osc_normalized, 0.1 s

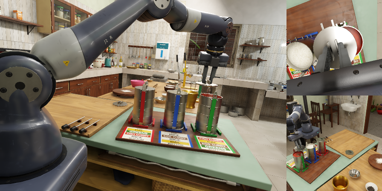R 499 -510 245, 26 -2 -97, -7 -100 0, 19. Base. Camera -258 -258 316, 98 3 -22, 5 -99 9

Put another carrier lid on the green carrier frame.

[-0.002, -0.001, 0.001, 0.000, 0.000, 0.000, 0.85, -0.015, -0.052, 0.000]
